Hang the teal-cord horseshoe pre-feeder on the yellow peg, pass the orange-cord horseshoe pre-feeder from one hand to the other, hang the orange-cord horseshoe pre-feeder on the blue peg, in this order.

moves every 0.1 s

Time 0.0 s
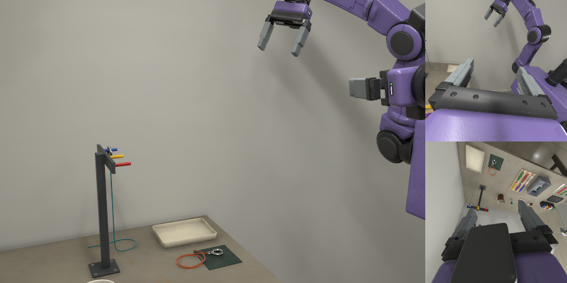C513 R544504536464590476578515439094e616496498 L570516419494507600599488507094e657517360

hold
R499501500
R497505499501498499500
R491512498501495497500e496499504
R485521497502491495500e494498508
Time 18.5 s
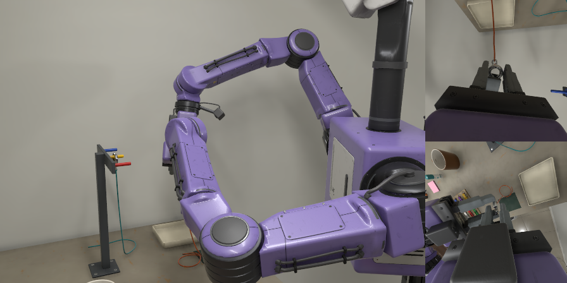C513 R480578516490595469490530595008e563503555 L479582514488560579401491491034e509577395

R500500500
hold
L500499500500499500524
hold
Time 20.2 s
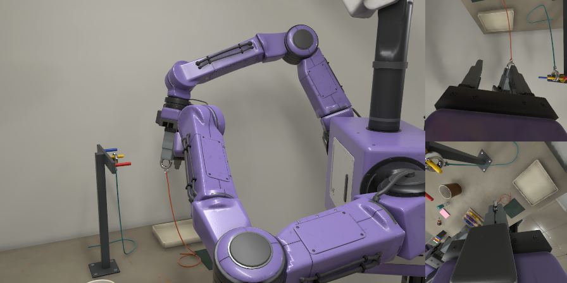C513 R469575517481596481523523594007e559500544 L488572494487560579401491490058e513575377

R474493504505524501500
R475493504506524501500
R475493504505524501500 L500500499
R476492504505524501500
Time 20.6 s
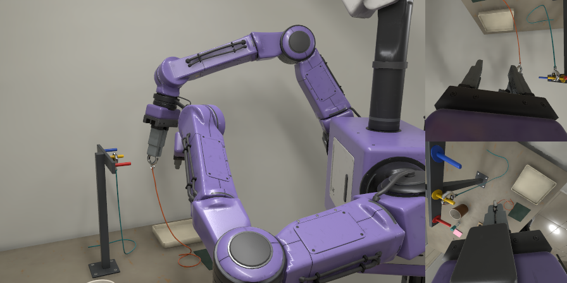C513 R460573519477597493549518585007e555500533 L488572494487560579401491490058e513575376

R476492505505523501500
R476492505505523501500
R476493505506524501500
R476493504506524501500
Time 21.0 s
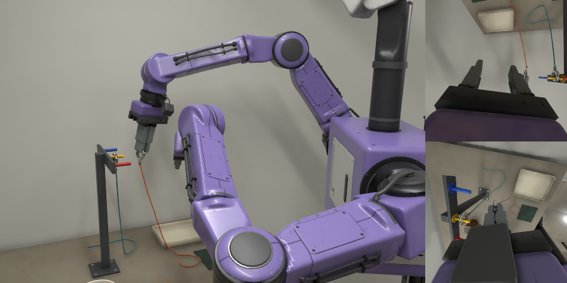C513 R452570520476597506571513569007e549504523 L488572494487560579401491490058e513575376

R476493504506524501500
R477492504505523501500
R480494503504520501500
R484495503504516500500
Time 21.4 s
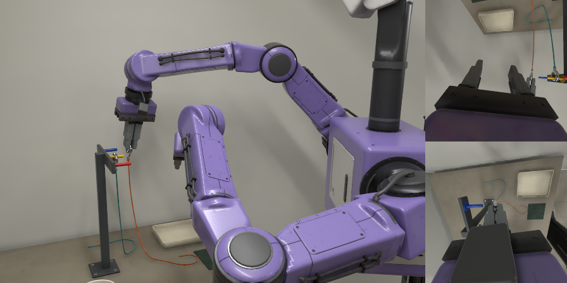C513 R444568521479596518587510548007e541511517 L488572494487560579401491490058e513575376

R490497502503510500500
R494498501502506500500
hold
hold
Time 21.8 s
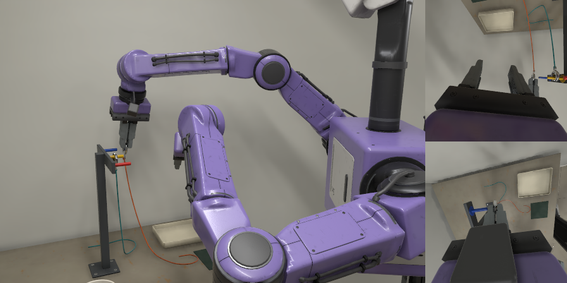C513 R442567522480596522590509542007e537515515 L488572494487560579401491490058e513575376

hold
hold
hold
hold
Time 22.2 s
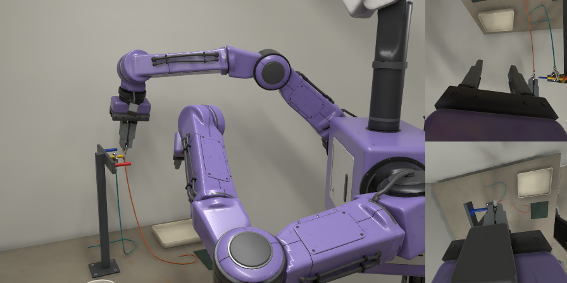C513 R442567522480596522590509542007e537515515 L488572494487560579401491490058e513575376

hold
hold
hold
hold
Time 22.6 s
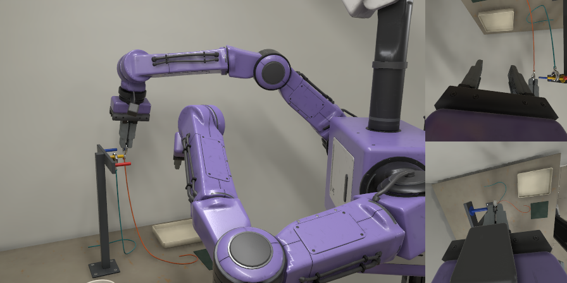C513 R442567522480596521590509542007e537515515 L488572494487560579401491490058e513575376

hold
hold
hold
hold
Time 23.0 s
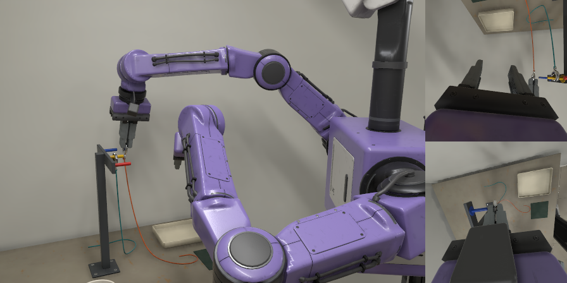C513 R442567522480596521590509542007e537515515 L488572494487560579401491490058e513575376

hold
hold
R497499498
R492499496
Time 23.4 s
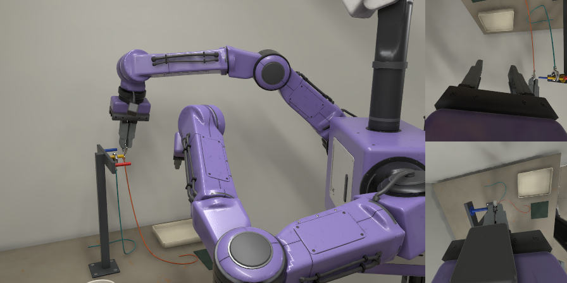C513 R441567522480596521590509542007e536516515 L488572494487560579401491490058e513575376

R485499493
R480500491
R479500491
R482501492
